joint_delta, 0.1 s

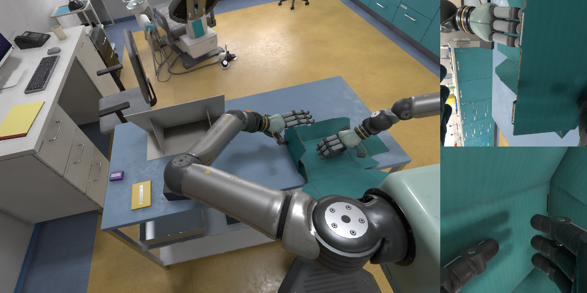R joints 83 41 -116 102 -20 12 59, 492 -5 33, 1 74 -68, -3 68 74, 32, tips 0 -24 143, 23 26 146, 0 25 147, -23 26 147. L joints 83 59 -100 100 -29 35 56, 546 117 160, 4 -86 -51, -2 51 -86, 126, tips 0 76 145, 23 -74 147, 0 -74 147, -23 -74 147. Torso joints 781. Base. Camera -44 410 893, 62 1 -78, -14 -98 -13

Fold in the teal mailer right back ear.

R484496495485507505493536t500464503i500501500m500499500r500499500 L500513498491494519486497t500493500i500506500m500505500r500505500 T499 B500500500
